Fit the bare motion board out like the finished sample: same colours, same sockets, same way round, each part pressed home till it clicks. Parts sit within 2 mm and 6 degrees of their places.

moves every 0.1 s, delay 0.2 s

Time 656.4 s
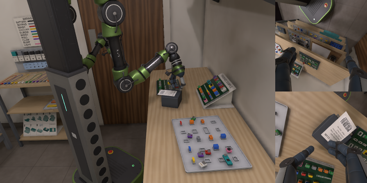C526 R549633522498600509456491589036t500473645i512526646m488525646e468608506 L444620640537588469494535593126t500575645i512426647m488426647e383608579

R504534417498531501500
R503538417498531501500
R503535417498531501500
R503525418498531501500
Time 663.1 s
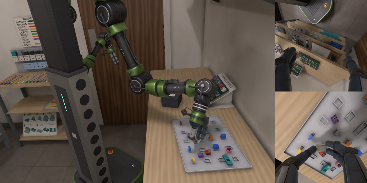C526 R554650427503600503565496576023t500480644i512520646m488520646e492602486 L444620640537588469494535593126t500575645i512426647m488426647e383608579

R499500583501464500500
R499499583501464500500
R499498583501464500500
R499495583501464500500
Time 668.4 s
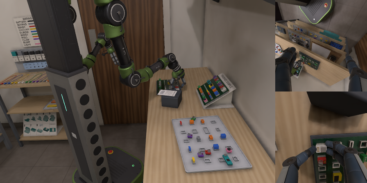C526 R557658572494600500400494503022t500480645i512519646m488519646e478607516 L444621640537588469494535593126t500575645i512426647m488426647e383608579

R499499500t500501500i500500501m500499500
R499498500t500499500i500502500m500502500
R499496500t500497500i500503500m500503500
R499488499
R500478498
R501470493501502500500i500502500m500501500
R502465486500504500500t500499500i500502500m500501500
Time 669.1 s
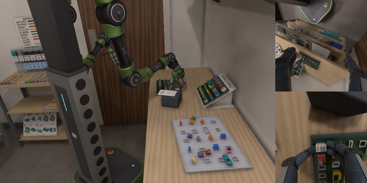C526 R557657572494600500400494503028t500477645i512522646m488522646e478607516 L444620640537588469494535593126t500575645i512426647m488426647e383608578

R505462472500508500500m500502500
R508461457500512500500t500498500
R512466441500517500500i500501500
R514475430500520500500
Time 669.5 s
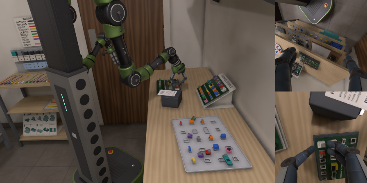C526 R558646568494600500400494507031t500476645i512524646m488523646e478607515 L444620640537588469494535593126t500575645i512426647m488426647e383608578

R515489423499522500500
R515501421499523500500
R515516420499523500500
R516527420499523500500
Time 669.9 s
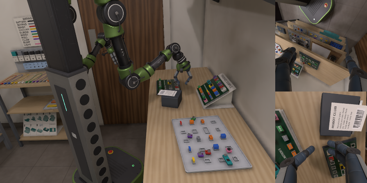C526 R562636546495600503404494529033t500474645i512524646m488525646e476607511 L444620640537588469494535593126t500575645i512426647m488426647e383608578

R516529420499523500500
R515525420499523500500
R515520420499524500500
R516517420499524499500
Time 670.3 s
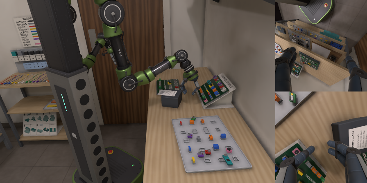C526 R567643518495600504416494554033t500474645i512524646m488525646e474608507 L444620640537588469494535593126t500575645i512426647m488426647e383608579

R516512420499523499500
R516507420499523499500
R516503419499523500500
R516501419499523500500
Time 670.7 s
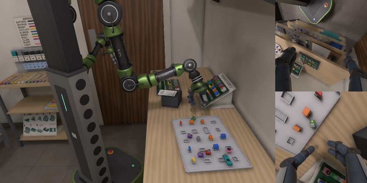C526 R573649491496600505435494575033t500474645i512525646m488525646e478607504 L444620640537588469494535593126t500575645i512426647m488426647e383608579

R516500419499523500500
R515500420498523500500
R516500420498524500500
R516500421499523499500
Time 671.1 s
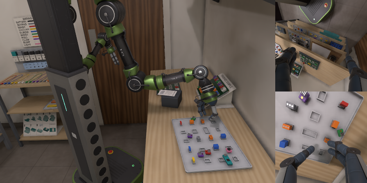C526 R578650463497600506458493590033t500474645i512525646m488525646e489605498 L444620640537588469494535593126t500575645i512426647m488426647e383608579

R516499422499523499500
R514499426499521499500
R511499437499518500500
R509500451499514500500
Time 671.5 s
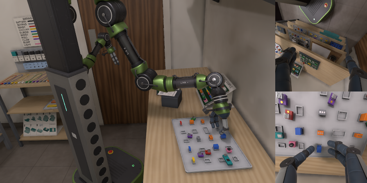C526 R583650435499600506484494599033t500474645i512525646m488525646e503598486 L444620640537588469494535593126t500575645i512426647m488426647e383608579

R505503469499509500500
R502507483499505500500
R500506493
R500503498499501499500
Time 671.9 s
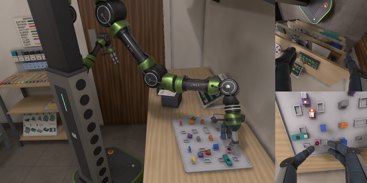C526 R587651416500600506503494600033t500474645i512525646m488525646e513589475 L444620640537588469494535593126t500575645i512426647m488426647e383608579

R499500499
hold
R499499500500500500500
hold
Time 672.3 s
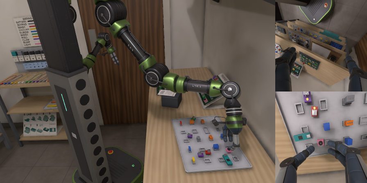C526 R587653415500600505505495600033t500474645i512525646m488525646e514588474 L444620640537588469494535593126t500575645i512426647m488426647e383608579

hold
hold
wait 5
R498506500i500499500
R497513500t500504499i500496499m500497499
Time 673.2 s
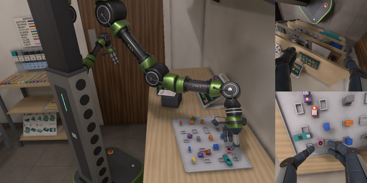C526 R587653415500600505505495600033t500474645i512525646m488525646e514588474 L444620640537588469494535593126t500575645i512426647m488426647e383608579

R497518500t500500501i500499500m500499500
R498518500t500504499i500497499m500497499
R499513500t500501501i500500501m500499501
R499509500t500503500i500498500m500498500
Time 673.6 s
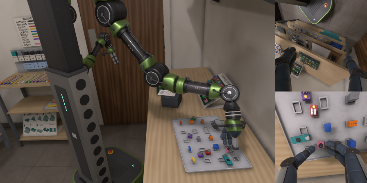C526 R587658415500600505505495600030t500476645i512523646m488523646e515588474 L444620640537588469494535593126t500575645i512426647m488426647e383608579

Rt500500501i500500501m500500501
hold
hold
hold
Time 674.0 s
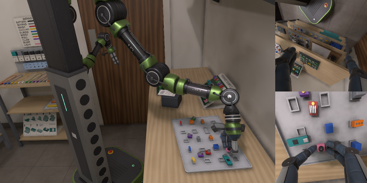C526 R587661415500600505505495600027t500478645i512522647m488522646e515588474 L444620640537588469494535593126t500575645i512426647m488426647e383608579

hold
R498499500
hold
R498499501
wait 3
Rt500504500i500495500m500495500
Rt500505500i500494500
Rt500505500m500495500
